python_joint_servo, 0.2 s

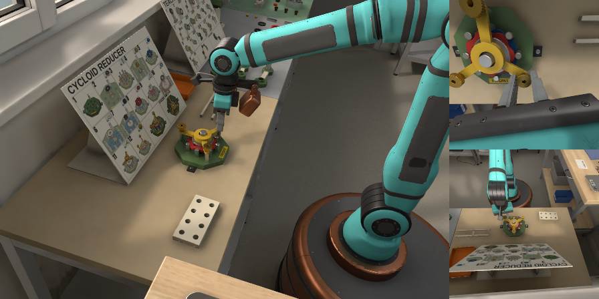R joints 4 0 117 0 63 167, 615 -35 806, 0 0 -100, 16 -99 0, 24. Camera 461 851 1465, 11 -76 -64, -97 -23 10
arm.servo_j([0.062, -0.006, 2.038, -0.001, 1.107, 2.917])
arm.gripper.move(0.024)

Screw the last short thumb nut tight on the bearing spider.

arm.servo_j([0.063, -0.006, 2.037, -0.001, 1.109, 2.610])
arm.gripper.move(0.039)
